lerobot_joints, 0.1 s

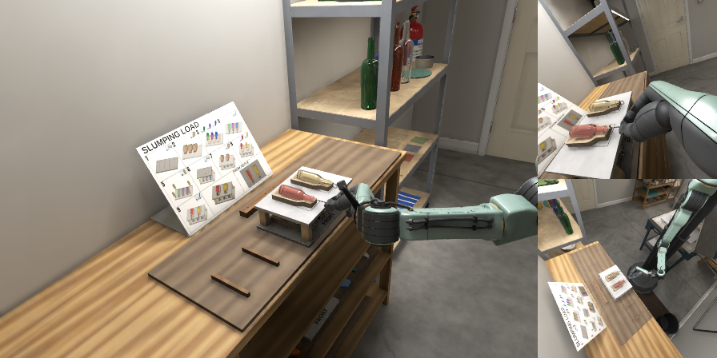R joints -33 -5 101 -67 -90 153, 540 0 117, 83 -21 -51, -23 -97 2, 0, tips 20 48 149, 23 61 150, 8 53 82, -13 50 72. Torso joints 761. Base. Camera 218 786 697, 47 -72 -50, -86 -50 -10
{"j1.pos": -32.8, "j2.pos": -5.2, "j3.pos": 100.5, "j4.pos": -67.0, "j5.pos": -90.4, "j6.pos": 153.2, "grip.pos": 0, "thumb_x.pos": 20.1, "thumb_y.pos": 48.3, "thumb_z.pos": 149.1, "index_x.pos": 22.6, "index_y.pos": 60.9, "index_z.pos": 150.0, "middle_x.pos": 8.1, "middle_y.pos": 53.1, "middle_z.pos": 81.9, "ring_x.pos": -13.5, "ring_y.pos": 50.3, "ring_z.pos": 72.1, "t1.pos": 761.4, "forward.pos": 0.0, "left.pos": 0.0, "turn_left.pos": 0.0}

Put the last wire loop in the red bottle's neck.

{"j1.pos": -32.5, "j2.pos": -5.2, "j3.pos": 100.9, "j4.pos": -66.6, "j5.pos": -89.9, "j6.pos": 152.3, "grip.pos": 0, "thumb_x.pos": 21.1, "thumb_y.pos": 54.1, "thumb_z.pos": 147.5, "index_x.pos": 22.8, "index_y.pos": 57.9, "index_z.pos": 149.1, "middle_x.pos": 8.2, "middle_y.pos": 52.7, "middle_z.pos": 81.6, "ring_x.pos": -13.4, "ring_y.pos": 50.3, "ring_z.pos": 71.7, "t1.pos": 761.5, "forward.pos": 0.1, "left.pos": 0.0, "turn_left.pos": 0.0}
